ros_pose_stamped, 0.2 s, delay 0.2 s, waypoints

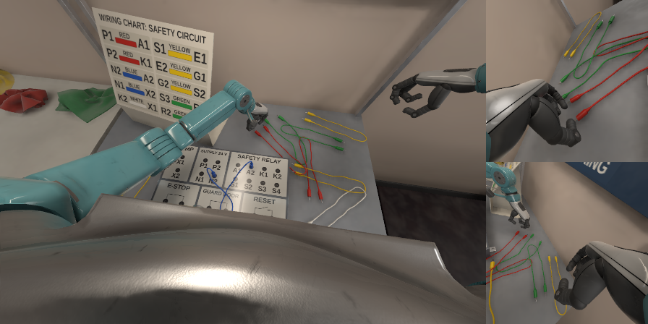R 501 -380 1079, -9 16 -98, 86 51 0, 9, tips 18 30 106, 18 65 107, 6 44 74. L 550 17 870, -8 6 -100, -77 63 10, 14, tips 17 -25 107, 17 -66 108, 7 -43 74. Base. Camera 104 9 1426, 44 6 -90, 14 -99 0
right_pose: {position: {x: 0.5010, y: -0.3799, z: 1.0788}, orientation: {x: -0.494, y: -0.865, z: -0.046, w: 0.076}}
right_gripper: {position: 0.0095}
right_thumb: {thumb_x: 0.0175, thumb_y: 0.0296, thumb_z: 0.1063}
right_index: {index_x: 0.0177, index_y: 0.0646, index_z: 0.1075}
right_middle: {middle_x: 0.0062, middle_y: 0.0435, middle_z: 0.0738}
left_pose: {position: {x: 0.5496, y: 0.0165, z: 0.8704}, orientation: {x: 0.425, y: -0.904, z: -0.044, w: 0.023}}
left_gripper: {position: 0.0143}
left_thumb: {thumb_x: 0.0169, thumb_y: -0.0252, thumb_z: 0.1067}
left_index: {index_x: 0.0173, index_y: -0.0660, index_z: 0.1083}
left_middle: {middle_x: 0.0066, middle_y: -0.0432, middle_z: 0.0737}
base: {forward: 0.0000, left: 0.0000, turn_left: 0.000}

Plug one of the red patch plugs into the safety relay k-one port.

right_pose: {position: {x: 0.5008, y: -0.3799, z: 1.0784}, orientation: {x: -0.494, y: -0.865, z: -0.045, w: 0.073}}
right_gripper: {position: 0.0099}
right_thumb: {thumb_x: 0.0175, thumb_y: 0.0288, thumb_z: 0.1065}
right_index: {index_x: 0.0178, index_y: 0.0646, index_z: 0.1075}
right_middle: {middle_x: 0.0062, middle_y: 0.0437, middle_z: 0.0736}
left_pose: {position: {x: 0.5550, y: 0.0187, z: 0.8654}, orientation: {x: 0.426, y: -0.904, z: -0.023, w: 0.011}}
left_gripper: {position: 0.0127}
left_thumb: {thumb_x: 0.0169, thumb_y: -0.0252, thumb_z: 0.1047}
left_index: {index_x: 0.0183, index_y: -0.0610, index_z: 0.1053}
left_middle: {middle_x: 0.0066, middle_y: -0.0428, middle_z: 0.0730}
base: {forward: 0.0001, left: 0.0001, turn_left: 0.000}
